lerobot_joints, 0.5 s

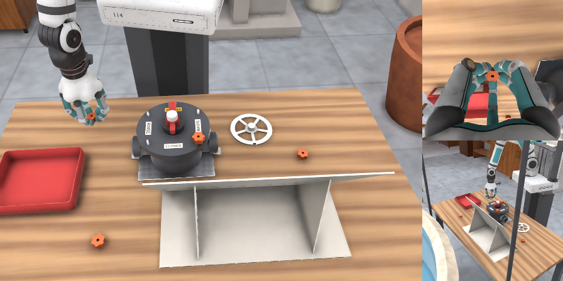R joints 15 25 138 2 16 -62, 386 -85 66, 0 1 -100, 71 71 0, 22, tips 0 -18 146, 17 -5 145, 12 15 145, -11 16 146, -18 -6 146. Torso joints 726. Camera 969 345 724, -64 -11 -76, -17 99 1
{"j1.pos": 15.1, "j2.pos": 25.4, "j3.pos": 138.4, "j4.pos": 1.6, "j5.pos": 16.3, "j6.pos": -61.7, "grip.pos": 14, "thumb_x.pos": 0.0, "thumb_y.pos": -17.9, "thumb_z.pos": 145.7, "index_x.pos": 16.6, "index_y.pos": -5.2, "index_z.pos": 145.5, "middle_x.pos": 11.5, "middle_y.pos": 15.4, "middle_z.pos": 145.5, "ring_x.pos": -10.8, "ring_y.pos": 16.0, "ring_z.pos": 146.3, "little_x.pos": -18.2, "little_y.pos": -5.6, "little_z.pos": 146.3, "t1.pos": 726.1}

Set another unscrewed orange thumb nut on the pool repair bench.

{"j1.pos": 17.9, "j2.pos": 34.8, "j3.pos": 135.6, "j4.pos": 2.4, "j5.pos": 9.4, "j6.pos": -40.3, "grip.pos": 4, "thumb_x.pos": 0.0, "thumb_y.pos": -11.9, "thumb_z.pos": 142.7, "index_x.pos": 7.6, "index_y.pos": -3.2, "index_z.pos": 140.5, "middle_x.pos": 4.5, "middle_y.pos": 8.4, "middle_z.pos": 140.5, "ring_x.pos": -4.8, "ring_y.pos": 8.0, "ring_z.pos": 141.3, "little_x.pos": -9.2, "little_y.pos": -1.6, "little_z.pos": 141.3, "t1.pos": 726.2}
